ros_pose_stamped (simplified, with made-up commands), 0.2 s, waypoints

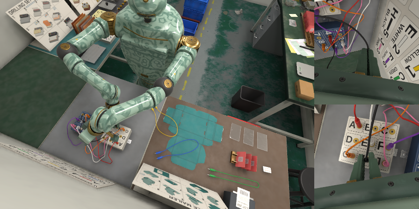R 584 12 91, 47 21 -85, 42 -91 1, 11. L 715 -37 220, 32 -48 -81, 90 -10 42, 2. Base. Camera 761 273 875, -44 -11 -89, -36 93 6
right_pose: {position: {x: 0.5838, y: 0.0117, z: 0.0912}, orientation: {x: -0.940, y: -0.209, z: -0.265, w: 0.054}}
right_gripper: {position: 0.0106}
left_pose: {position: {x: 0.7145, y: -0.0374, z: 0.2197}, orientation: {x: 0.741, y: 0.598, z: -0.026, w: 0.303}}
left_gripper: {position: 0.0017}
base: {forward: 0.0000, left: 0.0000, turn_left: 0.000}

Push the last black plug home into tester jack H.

right_pose: {position: {x: 0.5844, y: 0.0116, z: 0.0879}, orientation: {x: -0.940, y: -0.209, z: -0.263, w: 0.055}}
right_gripper: {position: 0.0000}
left_pose: {position: {x: 0.7152, y: -0.0374, z: 0.2191}, orientation: {x: 0.741, y: 0.598, z: -0.027, w: 0.303}}
left_gripper: {position: 0.0000}
base: {forward: 0.0001, left: 0.0002, turn_left: 0.000}
